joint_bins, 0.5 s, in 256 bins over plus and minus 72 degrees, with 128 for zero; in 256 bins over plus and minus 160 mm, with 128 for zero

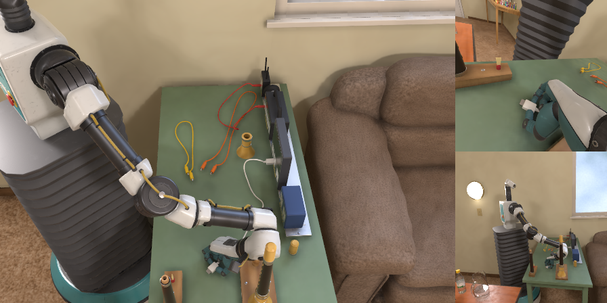R joints 1 54 51 80 -107 -126, 126 -572 757, -33 1 -94, -13 99 5, 6, tips 19 33 107, 18 63 108, 6 44 64, -10 42 57, -22 41 52. Torso joints 380. Base. Camera -209 -996 1922, 43 48 -76, 76 -65 1

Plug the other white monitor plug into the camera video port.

128 128 128 128 128 128 0 128 128 128 128 128 128 128 128 128 128 128 128 128 128 128 128 128 128 128
